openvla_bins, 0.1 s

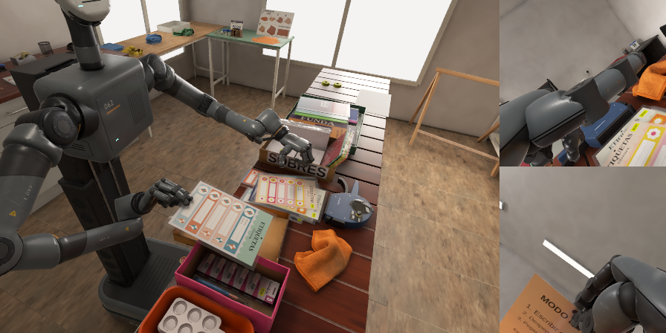R -171 91 730, 93 31 -21, 10 -76 -64, 0, tips 17 39 123, 24 51 124, 6 50 124, -13 42 57. L 198 6 994, 34 88 34, -72 1 70, 0, tips 118 -40 51, 23 -33 79, 6 -40 107, -13 -38 59. Base. Camera 1662, 4 -78 -63

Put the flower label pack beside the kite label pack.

127 140 115 128 128 130 0 128 128 128 128 128 128 128 128 128 128 128 128 128 128 128 128 128 128 0 128 128 128 128 128 128 128 128 128 128 128 128 128 128 128
